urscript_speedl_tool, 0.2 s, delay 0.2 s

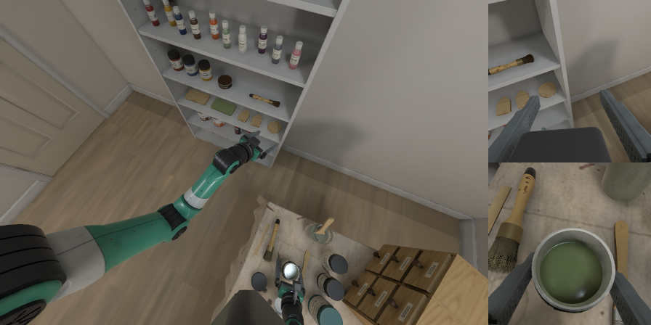R 191 820 -161, 19 80 58, 95 0 -31, 80. L 89 580 324, 58 54 61, 72 0 -69, 80. Base. Camera 851, 0 93 36, 100 0 0

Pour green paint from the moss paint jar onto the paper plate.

speedl(in_tool([0.007, 0.002, -0.013, 0.00, 0.00, 0.00]), a=5) # right
rq_move(52) # right
speedl(in_tool([0.000, 0.000, 0.000, 0.00, 0.00, 0.00]), a=5) # left
rq_move(0) # left
set_base([0.000, 0.000, 0.00])
